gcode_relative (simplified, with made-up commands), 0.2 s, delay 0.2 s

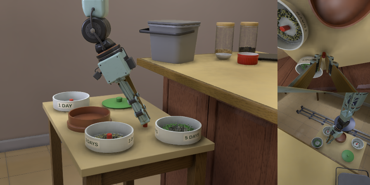R 819 -25 45, 41 -23 -88, 49 87 0, 14. Camera 348 -1030 437, 40 88 -27, 91 -41 1

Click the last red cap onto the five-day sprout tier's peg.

G91 G1 X14.6 Y-25.2 Z24.1 A0.1 B-0.3 C3.3 S0.0
